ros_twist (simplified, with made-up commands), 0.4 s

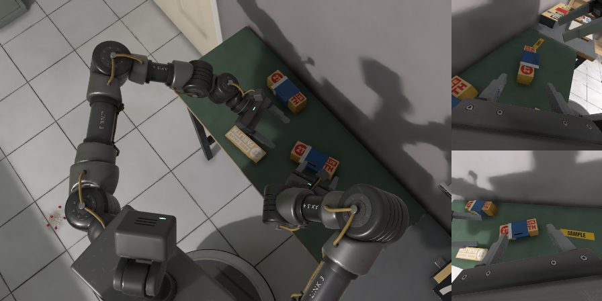R 525 -66 154, 76 13 -64, 17 -99 0, 80. L 571 109 101, 14 -84 -52, -99 -17 0, 80. Base. Camera 123 -219 1400, 22 29 -93, 65 -76 -9

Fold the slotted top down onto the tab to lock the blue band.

right_twist: {linear: {x: -0.003, y: -0.003, z: 0.002}, angular: {x: 0.00, y: 0.00, z: 0.00}}
right_gripper: {position: 0.080}
left_twist: {linear: {x: -0.006, y: 0.027, z: 0.026}, angular: {x: 0.00, y: 0.00, z: 0.00}}
left_gripper: {position: 0.080}
cmd_vel: {linear: {x: 0.000, y: 0.000}, angular: {z: 0.000}}
